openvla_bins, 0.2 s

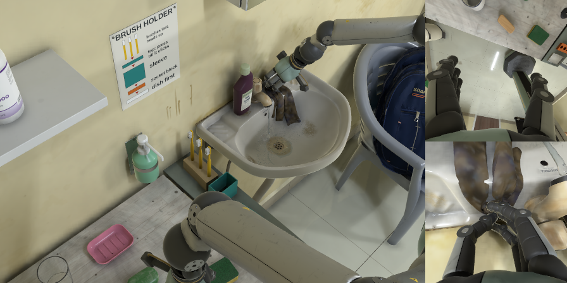R 206 -206 1699, -45 35 82, -67 48 -57, 0, tips 0 -6 145, 23 -6 141, 0 10 150, -23 -6 144. L -43 320 943, -1 66 75, 53 -63 57, 126, tips 0 76 145, 23 -74 147, 0 -74 147, -23 -74 147. Base. Camera 1259, 1 -66 -75

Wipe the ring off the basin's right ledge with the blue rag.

125 131 127 128 128 128 1 128 128 128 128 128 128 128 128 128 128 128 128 128 128 128 128 128 128 255 128 128 128 128 128 128 128 128 128 128 128 128 128 128 128
